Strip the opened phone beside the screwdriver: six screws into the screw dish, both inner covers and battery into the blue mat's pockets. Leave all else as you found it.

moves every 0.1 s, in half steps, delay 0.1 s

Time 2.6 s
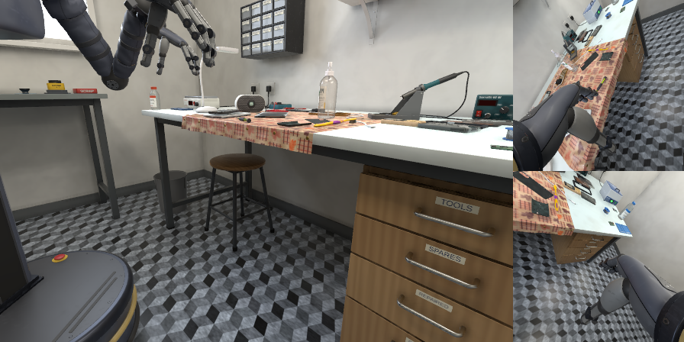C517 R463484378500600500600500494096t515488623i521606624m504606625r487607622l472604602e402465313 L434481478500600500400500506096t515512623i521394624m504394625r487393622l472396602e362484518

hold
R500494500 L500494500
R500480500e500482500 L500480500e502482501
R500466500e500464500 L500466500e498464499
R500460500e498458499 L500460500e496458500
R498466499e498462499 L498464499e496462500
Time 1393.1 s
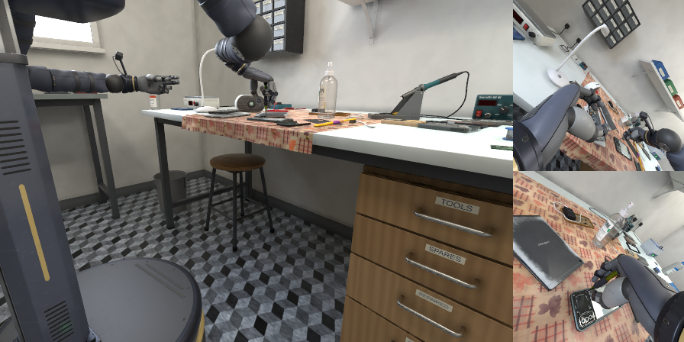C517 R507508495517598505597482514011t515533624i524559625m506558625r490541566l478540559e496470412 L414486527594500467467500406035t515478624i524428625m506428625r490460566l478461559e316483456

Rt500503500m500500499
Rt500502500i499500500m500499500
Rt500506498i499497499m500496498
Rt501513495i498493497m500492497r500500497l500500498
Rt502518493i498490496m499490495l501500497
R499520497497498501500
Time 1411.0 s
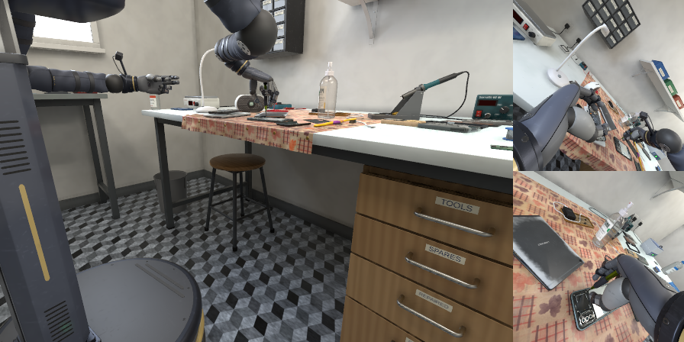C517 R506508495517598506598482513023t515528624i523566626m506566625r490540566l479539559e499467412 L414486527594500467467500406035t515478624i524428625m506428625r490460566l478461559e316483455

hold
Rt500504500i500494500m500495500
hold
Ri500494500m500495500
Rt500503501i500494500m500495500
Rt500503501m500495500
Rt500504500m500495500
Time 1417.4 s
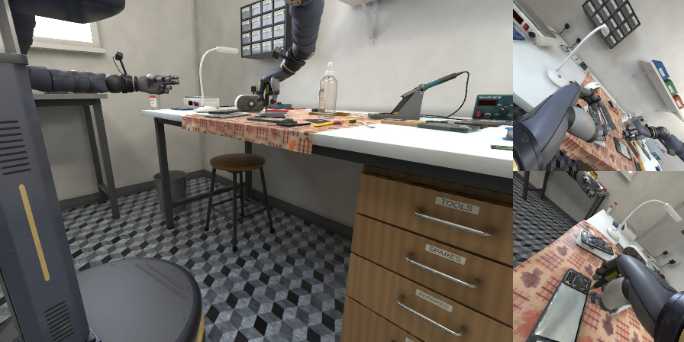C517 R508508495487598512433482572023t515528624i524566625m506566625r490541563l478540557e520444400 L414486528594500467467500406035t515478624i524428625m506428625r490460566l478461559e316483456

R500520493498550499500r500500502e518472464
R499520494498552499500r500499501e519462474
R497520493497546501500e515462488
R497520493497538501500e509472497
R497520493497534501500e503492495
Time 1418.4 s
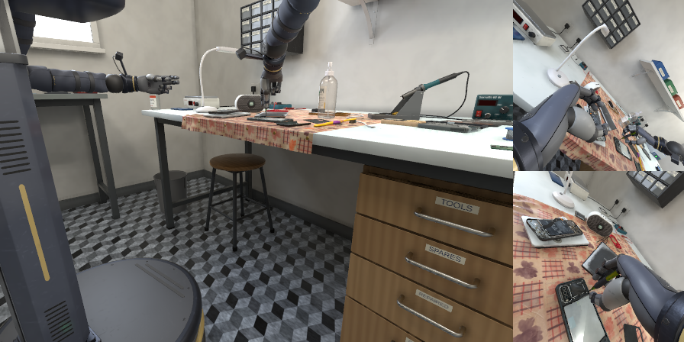C517 R507508495498598518503482598023t515528624i524566625m506566625r490540566l478539559e523442387 L414486527594500467467500406035t515478624i524428625m506428625r490460566l478461559e316483455

R499520497498576499500
R501520498498582499500
R500520500497584501500
R497520501497584501500e445552567
R497520501497584501500e441542576
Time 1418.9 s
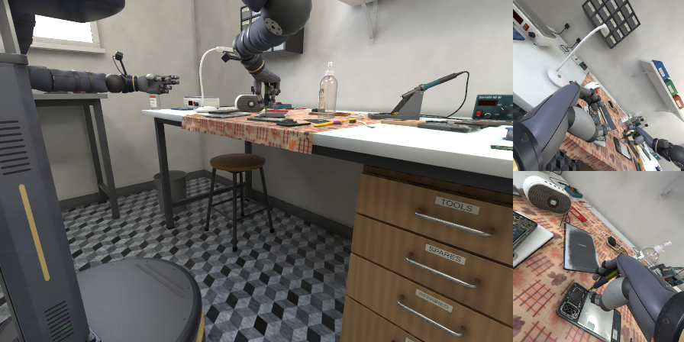C517 R507508495510598515567482572023t515528624i524566625m506566625r490540566l478539559e511462392 L414486527594500467467500406035t515478624i524428625m506428625r490460566l478461559e316483455

R499520502497582501500e437536579
R498520499497568501500
R498520499496548500500
R499520497496526500500
hold
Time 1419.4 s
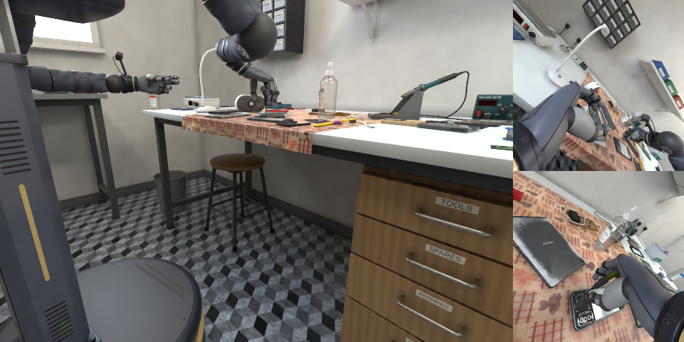C517 R507508495517598506597482517023t515528624i524566625m506566625r490540566l478539559e498469411 L414486528594500467467500406035t515478624i524428625m506428625r490460566l478461559e316483456

hold
hold
hold
hold
Rt500504500i500496500m500496500
R502518497498500503500
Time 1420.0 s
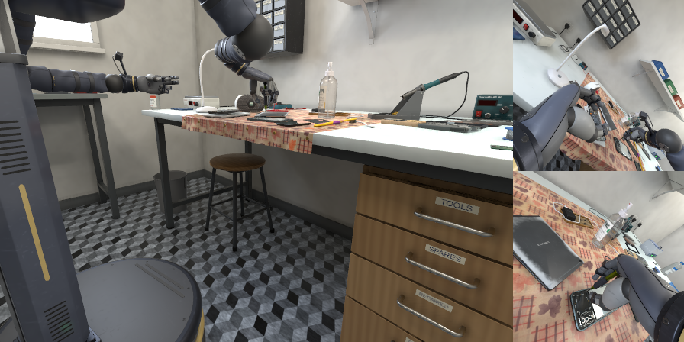C517 R506508495518598505597482513023t515528624i524566625m506566625r490540566l478539559e497469412 L414486528594500467467500406035t515478624i524428625m506428625r490460566l478461559e316483456

Ri500496500m500496500
Rt500503500i500496500m500496500
Rt500503500i500496500m500496500
Rt500503500i500496500m500496500
Rt500503500i500496500m500496500
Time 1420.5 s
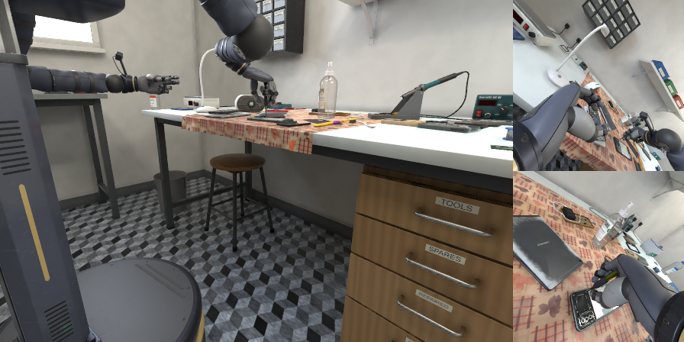C517 R507508495517598505598482513011t515534624i524559625m506559625r490540566l478539559e497469412 L414486528594500467467500406035t515478624i524428625m506428625r490460566l478461559e316483456

Rt500503500
Rt500499500i500499500m499500500
Rt501507498i499496499m500497499r500500499
Rt501514495i498493497m500494497r500500497l501500497
Rt502518493i498490496m500492496
R499520497497498501500r500500497
R500518496497492501500t502517493i498490496m499492496r500500497l501500498
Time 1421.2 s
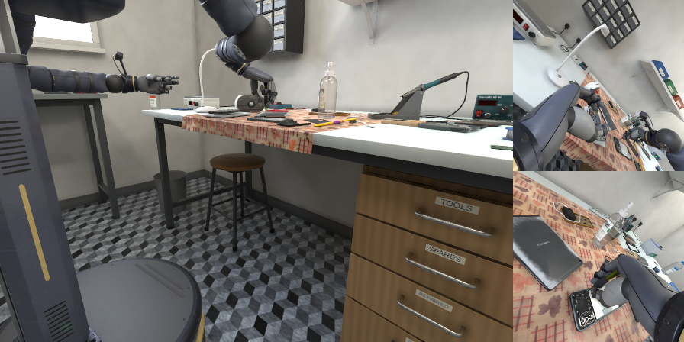C517 R507508495517598505597482513004t515537623i524557625m506555624r490540563l479539556e497469412 L414486528594500467467500406035t515478624i524428625m506428625r490460566l478461559e316483456

R502518494499486502500t502517494r500500497l500501498
R503518495499482502500r500500497l500500498
R502518494496478502500m500493497r500500497l500500498
R502520494496474502500
R502520494497470501500r500501498l500501498
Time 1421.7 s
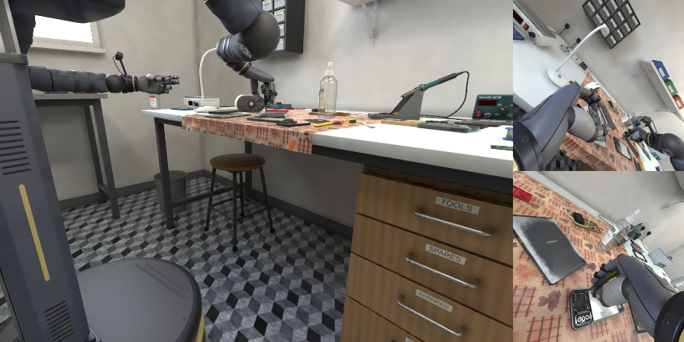C517 R507508495516598508594482529003t515538624i524557625m506555624r491540559l479540553e500469407 L414486528594500467467500406035t515478624i524428625m506428625r490460566l478461559e316483456

R502518494497466501500e528488463
R503520495497462501500e530484460
R503520495498458503500i498489496r499501499l500501499e530484457
R502518494498458503500e528482456
R502520494497458501500
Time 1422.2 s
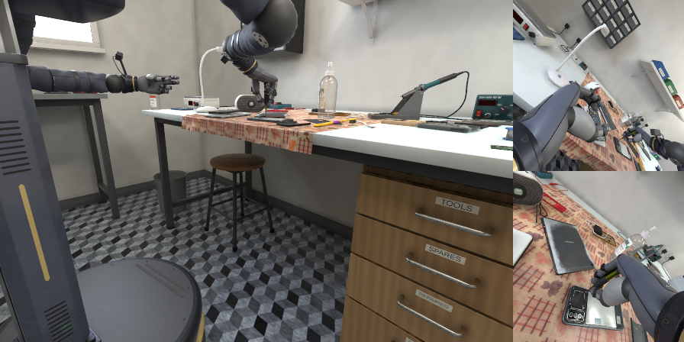C517 R507508495513598513578482560003t515538624i524557625m507554624r490541557l478541552e508465398 L414486527594500467467500406035t515478624i524428625m506428625r490460566l478461559e316483456

R503520495497456501500r500502499
R503518495496456502500
R503520495496458502500
R503520495499458502500
R503520495499458502500
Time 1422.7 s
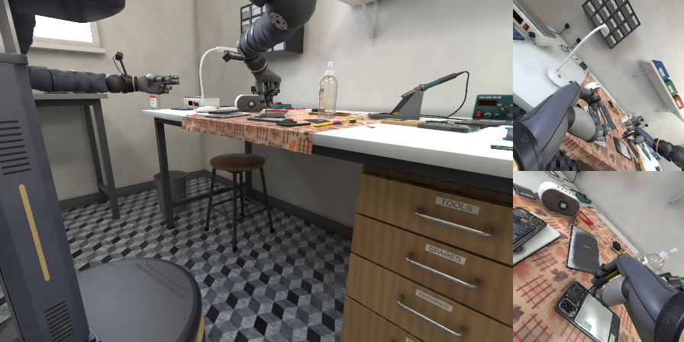C517 R507508495507598517548482586003t515538624i524557625m507555624r490543556l478541551e515458389 L414486528594500467467500406035t515478624i524428625m506428625r490460566l478461559e316483455

R503520495497456501500
R503520495496456502500e523460494
R503520495496458502500e523456501
R502520494496458502500
R502520494496458502500
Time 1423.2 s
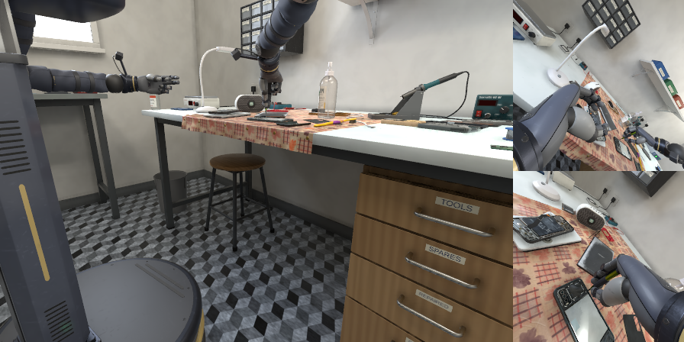C517 R507508495500598518510482598003t515538624i524557625m507555624r490543556l478541551e521448386 L414486528594500467467500406035t515478624i524428625m506428625r490460566l478461559e316483455

R502520497497458501500
R503520495497460501500
R503520495497462501500
R504520498496462500500
R502520497494460501500
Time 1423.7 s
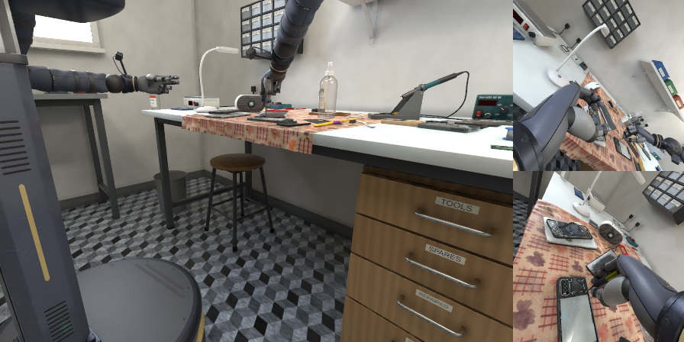C517 R508508495494598517473482595003t515538624i524557625m507555624r490543556l478541551e525436390 L414486528594500467467500406035t515478624i524428625m506428625r490460566l478461559e316483455

R502520497496458502500
R502520497499460502500
R502520497497464501500
R500520496497470501500
R500520496497474501500t501515494i498490496m499494497
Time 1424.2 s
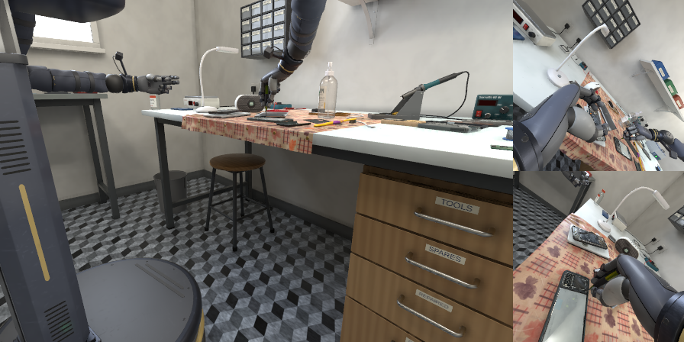C517 R508508495488598514442482580003t515538624i524557625m507555624r490543556l478541551e522442396 L414486527594500467467500406035t515478624i524428625m506428625r490460566l478461559e316483455

R500520496497478501500
R499518497498482499500
R499518497498486499500t502516494
hold
hold
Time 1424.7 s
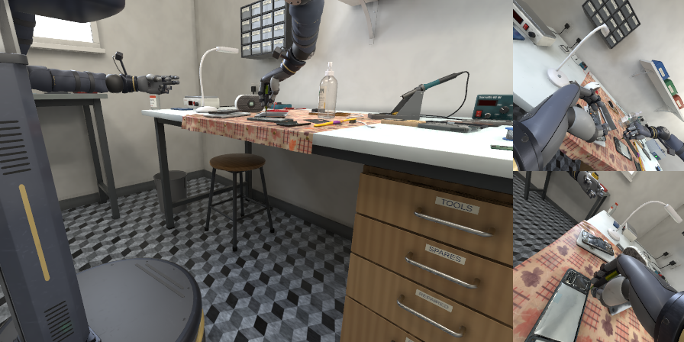C517 R508508495486598512430482569003t515538624i524556625m506555624r490543556l478541551e520444401 L414486527594500467467500406035t515478624i524428625m506428625r490460566l478461559e316483455

hold
Rt501511496i498493498m500496498
Rt500503499i500498499m500499499
Rt500499500i500501500m500501500
Rt500498500i500502500m500502500
Rt500497500i500504500m500504500
Rt500495500i500506500m500507500r500500501l500500501
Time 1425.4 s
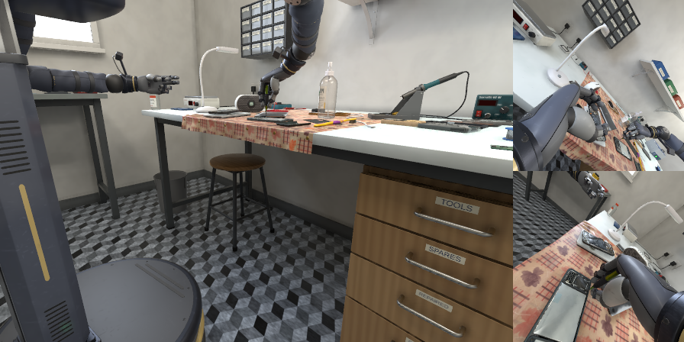C517 R508508495486598512430482569007t515535624i524558625m506556624r490543556l478541551e520444401 L414486528594500467467500406035t515478624i524428625m506428625r490460566l478461559e316483455

Rt500493500i500507500m500509500r500499502
Rm500506501r500498506l501498505
Rr500499504l500499503
Rl501497504
R500520496497506501500t501500501r500500502l501498503
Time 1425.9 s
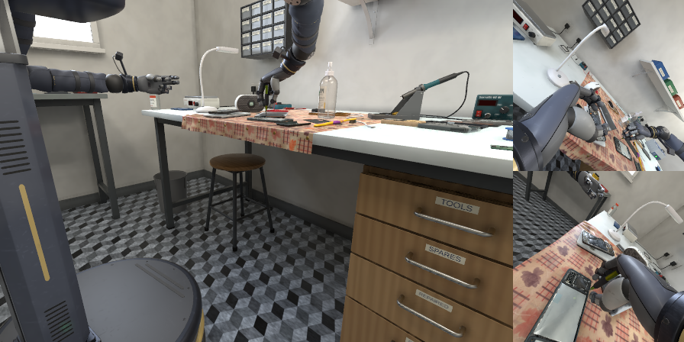C517 R508508495486598512430482569022t514528624i524566625m506565625r490541561l478540555e520444401 L414486527594500467467500406035t515478624i524428625m506428625r490460566l478461559e316483455

R500520496496522500500
R499520494497538498500r500500502e514490464
R497520493498548499500r500500502l500501501e517482459
R497520493497552501500r500500502e518470469
R499520494497550501500r500500502l500501501e517462485
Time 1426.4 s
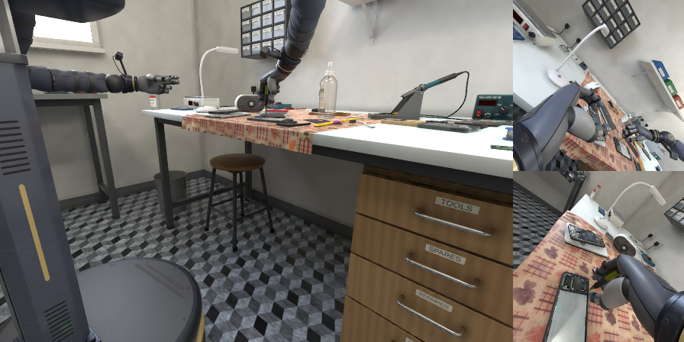C517 R508508495491598515454483587022t515528625i524566625m506565625r490541564l479538558e523441394 L414486527594500467467500406035t515478624i524428625m506428625r490460566l478461559e316483455

R499520494497542501500l500500501
R497520493499536502500r500499501l500500501e508478495
R497520493499532502500e500506493
R496520495497530501500e491536480
R496520495497532501500e485558476
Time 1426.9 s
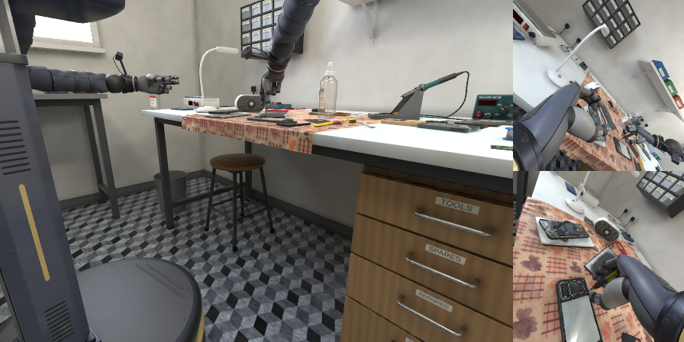C517 R507508495496598518488482598022t515528625i524566625m506565625r490540566l479539559e526433391 L414486528594500467467500406035t515478624i524428625m506428625r490460566l478461559e316483456

R499520494497544501500e474578474
R500520496496558500500
R499520497497570501500
R498520499498578499500
R500520500498582499500
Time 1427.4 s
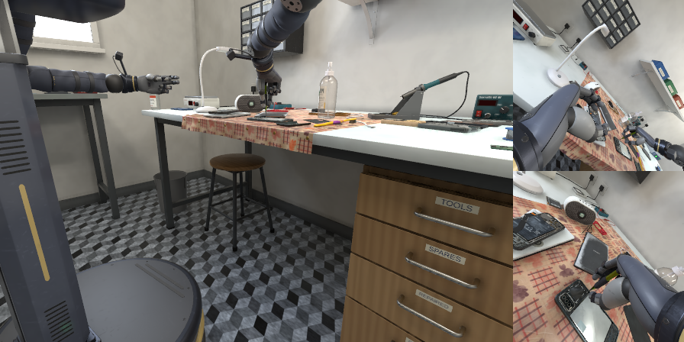C517 R507508495504598517537482591022t515528625i524566625m506565625r490540566l479539559e519451387 L414486527594500467467500406035t515478624i524428625m506428625r490460566l478461559e316483456

R500520500497584501500e448558555
R497520501497584501500e446548570
R497520501497584501500e439544577
R498520499497578501500e437536576
R498518499497564501500e447522564
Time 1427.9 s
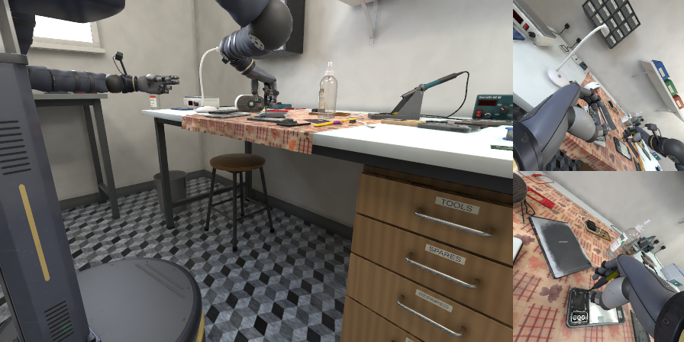C517 R507508495515598510590482539022t515528625i524566625m506565625r490540566l479539559e506465402 L414486527594500467467500406035t515478624i524428625m506428625r490460566l478461559e316483455

R498518499497546501500
hold
R502520497497506501500
hold
hold
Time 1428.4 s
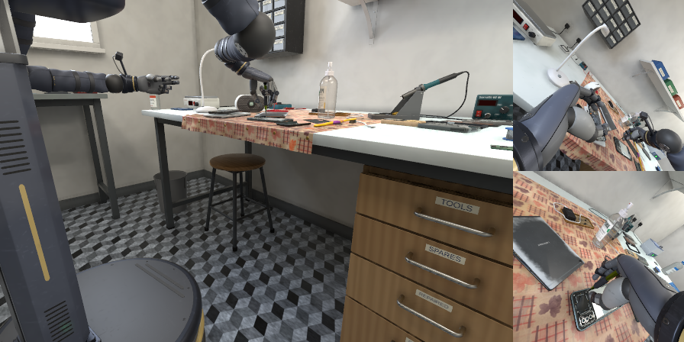C517 R506508495517598506597482513022t515528625i524566625m506565625r490540566l479539559e498468412 L414486527594500467467500406035t515478624i524428625m506428625r490460566l478461559e316483455

hold
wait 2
Rt500506500i499495500m500495500
hold
Rt500506500i500494500m500495500
Rt500505500i500494500m500495500
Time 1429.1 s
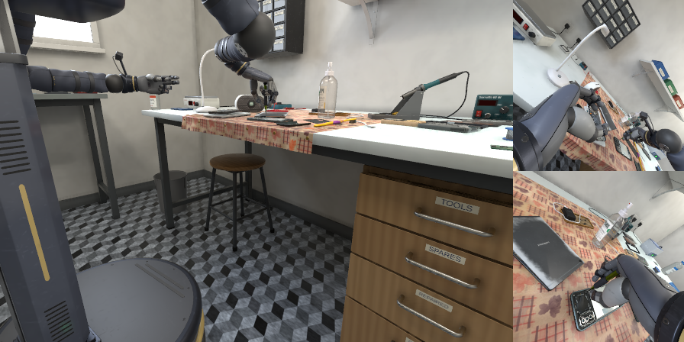C517 R506508495517598506597482513013t515533625i523562626m506561625r490540566l479539559e498468412 L414486527594500467467500406035t515478624i524428625m506428625r490460566l478461559e316483455

Rt500504500i500495500m500495500
Rt500505498i499498499m500498499
Rt501512496i499496498m500496498r500501498l500501498
Rt501518493i499493497m500494496r500500497l501500497
R502518497496498502500t502518493i499492497m500493496l501501497
R502518497496492502500t502518493r500500497l501501497
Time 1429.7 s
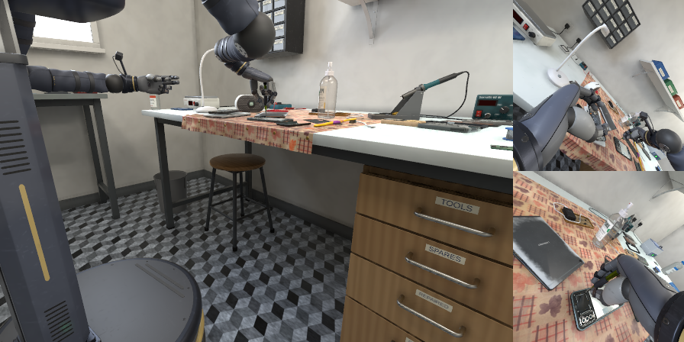C517 R506508495517598506597482514004t515538624i524557625m506557625r490540564l479539557e498468412 L414486527594500467467500406035t515478624i524428625m506428625r490460566l478461559e316483455

R502518497497486501500t501518493i498491497m500492497r500500497
R502518497497482501500l500500498
R503518495499478502500r500500497l500500498
R502518494499474502500t502519493i498492497m499492496l500500498
R502518494497470501500
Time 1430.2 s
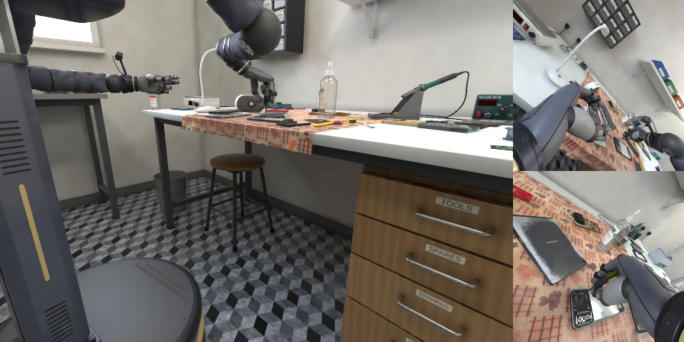C517 R506508495516598508594482529004t515538624i524556625m507556625r490540559l479540554e501467408 L414486528594500467467500406035t515478624i524428625m506428625r490460566l478461559e316483455

R503518495497466501500t502518493r500501498l500501498
R503518495499462502500
R503518495499458502500e533482457
R503518495497458501500t501517493i499493497m500493496r499501499l500501499e533476460
R503518495497458501500
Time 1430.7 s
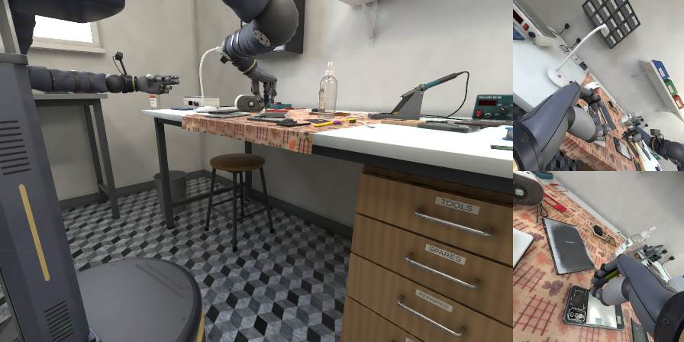C517 R506508495513598513578482560003t516538624i523556625m506556625r491541557l479541552e508464398 L414486527594500467467500406035t515478624i524428625m506428625r490460566l478461559e316483456

R503518495497456501500
R503518495498456503500t501518493r500501499
R503518495498458503500
R503518495499458502500
R502518497497458501500
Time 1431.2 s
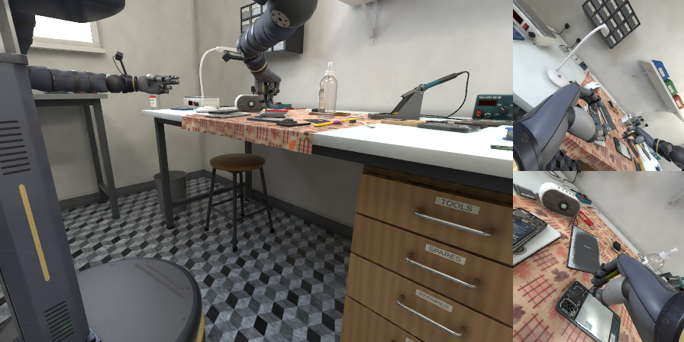C517 R507508495507598517548482586003t515538624i524556625m506556624r490542556l478542551e515457389 L414486527594500467467500406035t515478624i524428625m506428625r490460566l478461559e316483455

R502520497497458501500
R504520498499456502500
R503520495496456502500e523456501
R502520497496458502500e522450510
R504520498498458503500
